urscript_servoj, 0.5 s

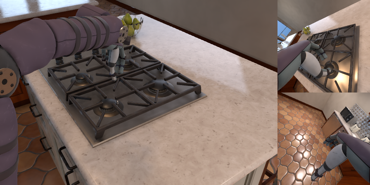R joints -41 17 2 96 -47 59 59, 564 22 227, 0 0 -100, 100 0 0, 114, tips 15 -24 137, 21 109 141, 4 109 141, -13 110 136, -28 111 118. L joints 109 -13 35 95 -11 41 21, 158 746 186, 0 1 -100, -5 -100 -1, 37, tips 15 -16 140, 23 -68 140, 6 -68 140, -9 -32 70, -22 -32 62. Torso joints 448. Camera 411 -19 635, -19 81 -55, 98 21 -2
servoj([-0.7193, 0.3026, 0.0419, 1.6774, -0.8182, 1.0222, 1.0351]) # right
rq_move(0) # right
set_thumb([0.015, -0.024, 0.137]) # right
set_index([0.021, 0.109, 0.141]) # right
set_middle([0.004, 0.109, 0.141]) # right
set_ring([-0.013, 0.110, 0.136]) # right
set_little([-0.028, 0.111, 0.118]) # right
servoj([1.9056, -0.2317, 0.6110, 1.6603, -0.1839, 0.7080, 0.3580]) # left
rq_move(173) # left
set_thumb([0.015, -0.016, 0.140]) # left
set_index([0.023, -0.068, 0.140]) # left
set_middle([0.006, -0.068, 0.140]) # left
set_ring([-0.009, -0.032, 0.070]) # left
set_little([-0.022, -0.032, 0.062]) # left
set_torso([0.448])

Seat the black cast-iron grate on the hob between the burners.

servoj([1.9091, -0.2355, 0.6127, 1.6580, -0.1884, 0.7226, 0.3660]) # left
rq_move(172) # left
